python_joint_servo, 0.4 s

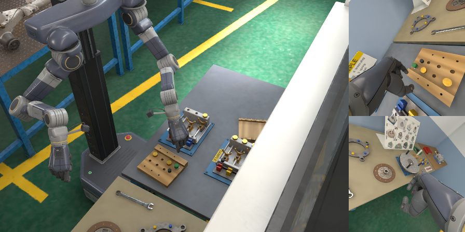R joints 107 53 -78 111 34 -83 39, 356 -521 221, 0 0 -100, 67 -75 0, 10, tips 18 29 106, 18 65 108, 6 43 74, -10 40 66, -21 39 59. L joints 1 40 -54 71 19 -61 21, 538 -77 94, 0 0 -100, -86 52 0, 21, tips 15 -22 124, 15 -72 125, 6 -43 74, -10 -40 66, -21 -39 59. Torso joints 620. Base. Camera 1178 -912 1358, -43 56 -71, 80 60 -2
right.servo_j([1.867, 0.929, -1.358, 1.938, 0.590, -1.449, 0.675])
right.gripper.move(0.010)
right.move_thumb(0.018, 0.029, 0.106)
right.move_index(0.018, 0.065, 0.108)
right.move_middle(0.006, 0.043, 0.074)
right.move_ring(-0.010, 0.040, 0.066)
right.move_little(-0.021, 0.039, 0.059)
left.servo_j([0.014, 0.699, -0.945, 1.238, 0.335, -1.066, 0.369])
left.gripper.move(0.021)
left.move_thumb(0.015, -0.022, 0.124)
left.move_index(0.015, -0.072, 0.125)
left.move_middle(0.006, -0.043, 0.074)
left.move_ring(-0.010, -0.040, 0.066)
left.move_little(-0.021, -0.039, 0.059)
torso.move(0.620)
base.move(0.000, 0.000, 0.000)

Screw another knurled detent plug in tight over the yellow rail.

right.servo_j([1.869, 0.926, -1.361, 1.940, 0.587, -1.448, 0.676])
right.move_middle(0.006, 0.043, 0.073)
left.servo_j([-0.165, 0.761, -0.944, 1.032, 0.308, -0.950, 0.487])
left.move_index(0.016, -0.072, 0.126)
torso.move(0.621)
